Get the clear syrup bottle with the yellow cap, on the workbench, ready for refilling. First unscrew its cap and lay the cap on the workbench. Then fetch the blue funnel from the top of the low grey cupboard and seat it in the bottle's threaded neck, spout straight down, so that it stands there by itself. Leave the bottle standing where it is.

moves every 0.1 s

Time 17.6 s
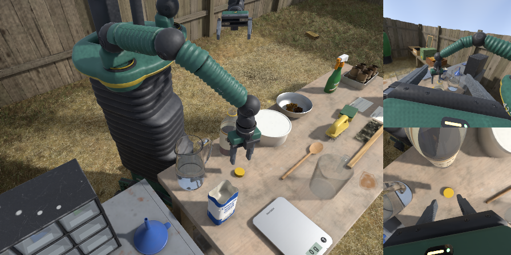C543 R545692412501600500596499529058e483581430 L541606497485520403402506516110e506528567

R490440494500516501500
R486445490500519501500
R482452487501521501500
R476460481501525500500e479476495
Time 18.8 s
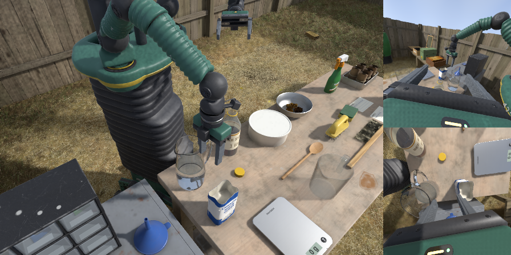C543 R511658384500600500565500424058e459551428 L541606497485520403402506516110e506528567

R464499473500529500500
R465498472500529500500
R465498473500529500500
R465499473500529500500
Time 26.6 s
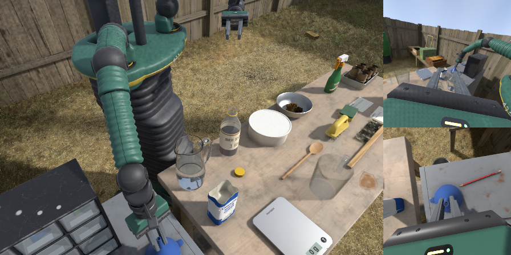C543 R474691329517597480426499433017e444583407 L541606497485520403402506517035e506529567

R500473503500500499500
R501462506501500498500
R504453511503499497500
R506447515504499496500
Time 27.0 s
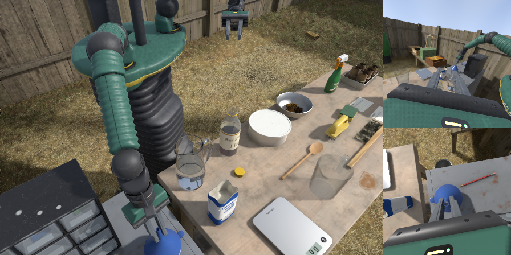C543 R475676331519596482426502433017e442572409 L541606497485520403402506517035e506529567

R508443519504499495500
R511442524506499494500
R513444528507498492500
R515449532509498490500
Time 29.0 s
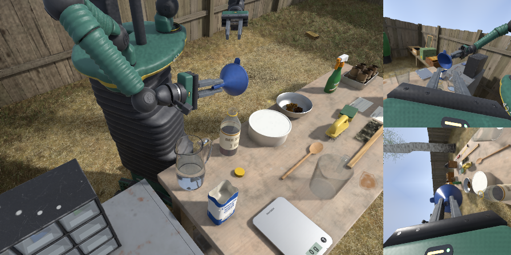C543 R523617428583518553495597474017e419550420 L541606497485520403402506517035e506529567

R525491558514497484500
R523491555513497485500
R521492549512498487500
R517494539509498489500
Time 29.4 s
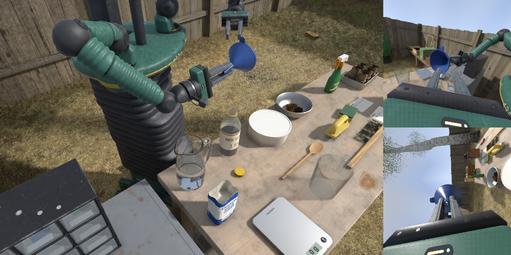C543 R533614451581488558519598494017e424569409 L541606497485520403402506517035e506529567

R511495528506499493500
R506496517504499496500
hold
R499498503
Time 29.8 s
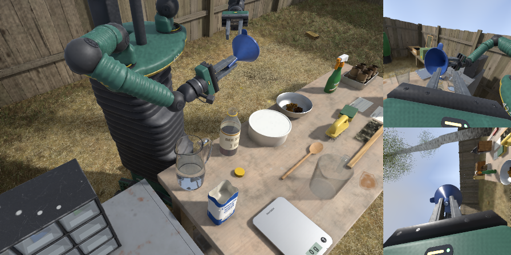C543 R538612461578476558528596503017e428577406 L541606497485520403402506517035e506529567

L499498501
hold
hold
hold
R499500501500500499500
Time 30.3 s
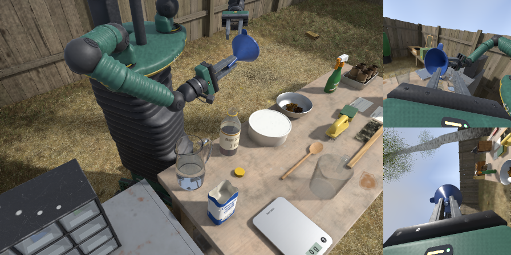C543 R538612462578476558528596502017e428577406 L541606497485520403402506517035e506529567

hold
hold
hold
L498499498
L498500493500500499500
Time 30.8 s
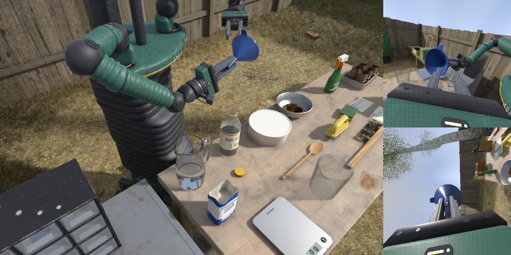C543 R538613461578475558528596503017e428578406 L541606497485520403402506517035e506529567

L497501486
L496502481
L495502477
L495503475
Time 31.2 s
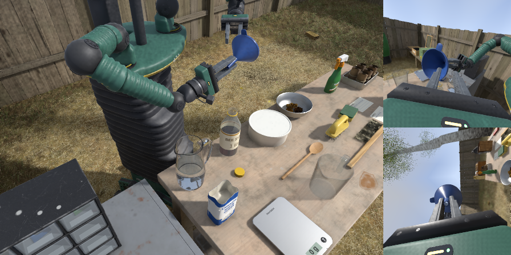C543 R538613461578475558528596503017e428578406 L540607490485520403402506517035e507529564

L495503477500499499500
L496503482
L496501488
L498500493
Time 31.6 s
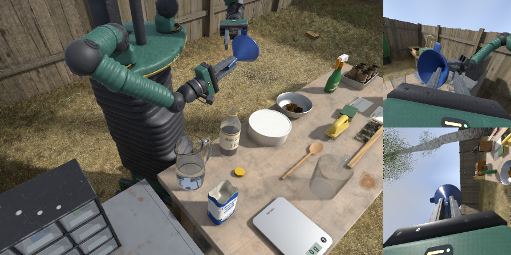C543 R538613461578475558528596503017e428578406 L538609480485520403402507516035e508530561

hold
hold
hold
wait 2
L499498503
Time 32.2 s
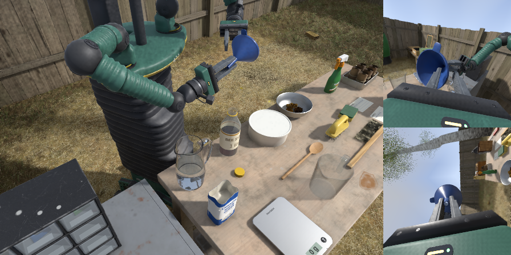C543 R538613461578475558528596503017e428578406 L538609479486520403402507516035e508530561

hold
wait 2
L500499502500500500497
hold
hold
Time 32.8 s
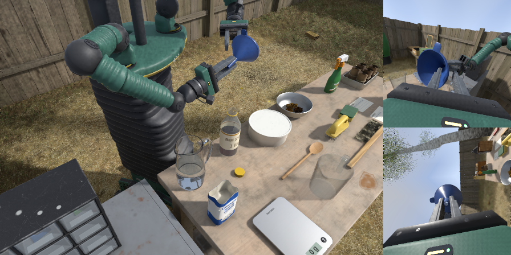C543 R538613461578475558528596503017e428578406 L538609479486520403402507516032e508530561

L499498501500500500497
hold
L499499501500500500497
L499499502
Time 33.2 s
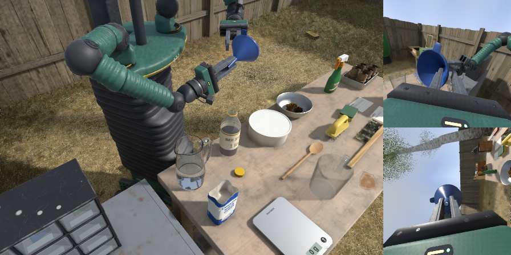C543 R538613461578475558528596503017e428578406 L538609479486520403402507516026e507530561

L499499502499500500497
hold
L499498502500500500497
hold
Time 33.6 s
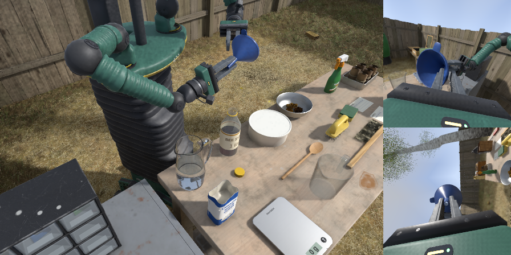C543 R538613461578475558528596503017e428578406 L538609479486520403402507516020e508530561

L499499501500500500497
hold
L500499501500500500497
L500498502
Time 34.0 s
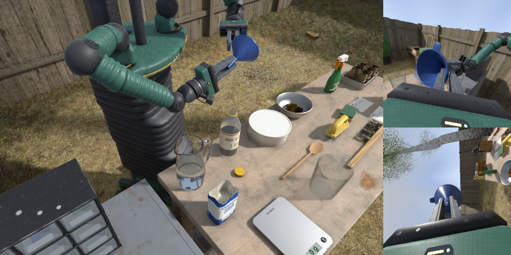C543 R538613461578475558528596503017e428578406 L538610479486520403402507516014e508530561

L499498502500500500497
hold
L499499502500500500497
hold
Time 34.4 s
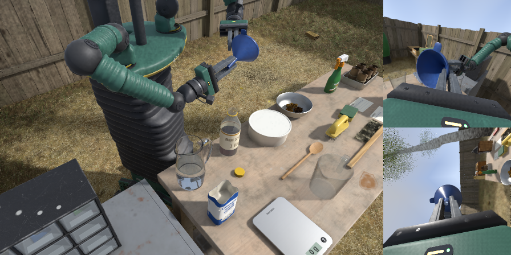C543 R538613461578475558528596503017e428578406 L538609479486520403402507516008e507530561

L500499501500500500497
hold
L499498502
hold
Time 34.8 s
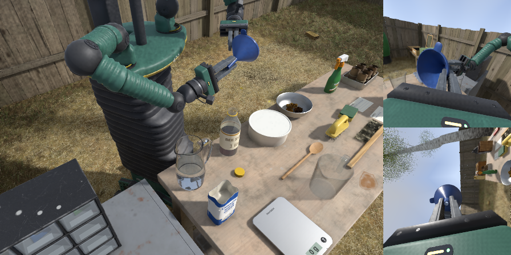C543 R538613461578475558529596503017e428578406 L538609479486520403401506516007e508530561

hold
R499499501500500501500
hold
hold
R500498501500500500533
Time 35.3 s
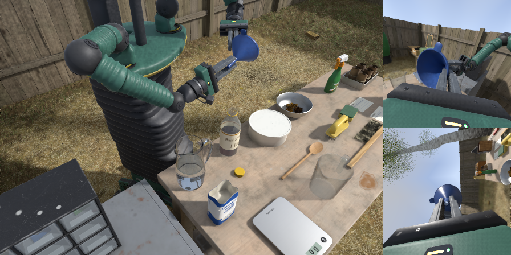C543 R538613461578475558528596503017e428578406 L538609479486520403401506516007e507530561

hold
hold
R499499502
hold
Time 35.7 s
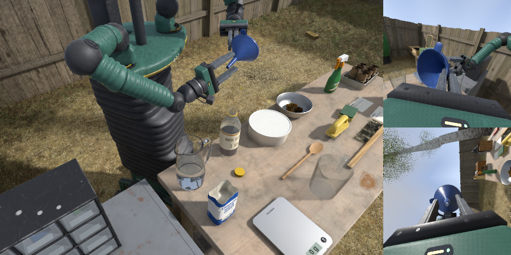C543 R538613461578475558528596503050e428578406 L538609479486520403402507516007e507530561

hold
R498499500
R495500496
R489501490
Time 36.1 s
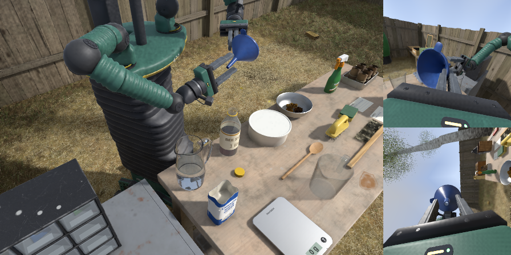C543 R537613460578475557528596503050e427578406 L538609479486520403402507516007e507530561

R484503483
R478505477 L499499500500501498500
R472505472 L498500499501503496500
R466504470 L498502497502506492500
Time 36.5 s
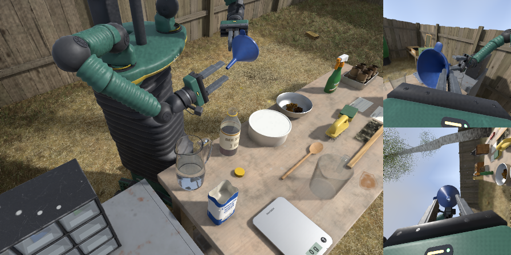C543 R526616448578476557528596503050e420576407 L537610478483522404402510519007e508530561

R462502471 L497504496503510487500
R462500475 L498506494505513483500
R466499478 L498508492506515479500
R472498483 L499509491506516477500
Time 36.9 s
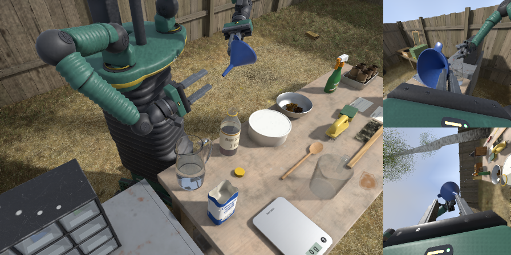C543 R511616437578476557528596503050e410573409 L537613475472535411415533540007e508531558

R481498489e493495503 L499510490507516477500
R489498495 L501510490507516477500
L502510490506516477500
L503509490506516477500
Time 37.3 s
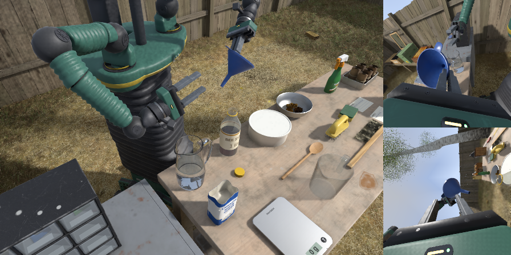C543 R507616435578475557528596503050e408571410 L537618470467552421438551560007e508531554

L503509489507517476500
L503509488507517476500
L503509487507516477500
L504509487506516477500
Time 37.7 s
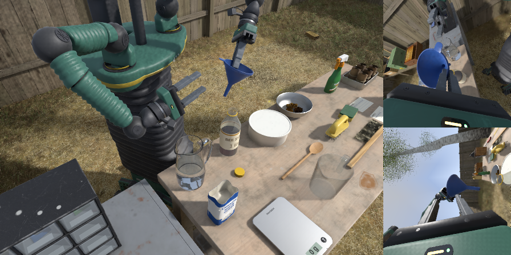C543 R507616435578475558528596503050e408571410 L539623463471573438481559578007e506532548

R499499502 L504509486506516477500
L504508487506515478500
L503506488505513480500
L502504491504510485500
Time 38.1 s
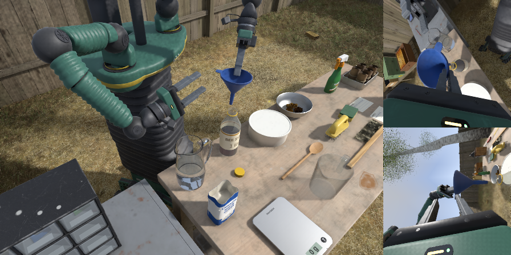C543 R507617435578475558528596503050e408571410 L541627457483585450516553583007e503533542

L502502494503507490500
L501501498501504494500
L500500501500502497500
hold
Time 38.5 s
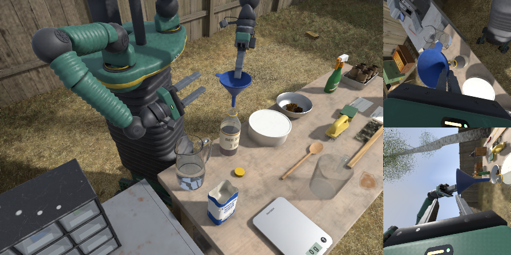C543 R507617435578475558528596503050e408571410 L541628456487587452525549583007e502533540

hold
hold
L500502502
L500506502
L499511502
